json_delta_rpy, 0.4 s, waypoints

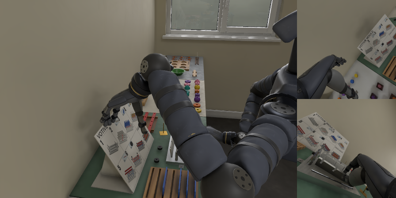R 429 -154 61, 73 12 -67, 66 11 74, 0, tips 15 37 124, 16 54 126, 6 43 68, -10 41 60, -22 41 54. L 450 399 427, 0 0 -100, -100 0 0, 96, tips 15 12 123, 21 -106 124, 4 -106 125, -13 -107 122, -28 -104 102. Base. Camera 42 937 813, 48 -78 -41, -85 -52 -1

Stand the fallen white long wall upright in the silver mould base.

{"right": {"position": {"x": 2.7, "y": 1.1, "z": 2.9}, "thumb": {"thumb_x": 0.3, "thumb_y": 4.3, "thumb_z": -1.9}, "index": {"index_x": 0.4, "index_y": -4.4, "index_z": -1.5}, "middle": {"middle_x": 0.0, "middle_y": 0.0, "middle_z": -0.1}, "ring": {"ring_x": -0.1, "ring_y": -0.8, "ring_z": 0.9}, "little": {"little_x": 0.2, "little_y": 0.0, "little_z": -0.2}}, "left": {"position": {"x": 0.0, "y": 0.2, "z": -0.4}}}
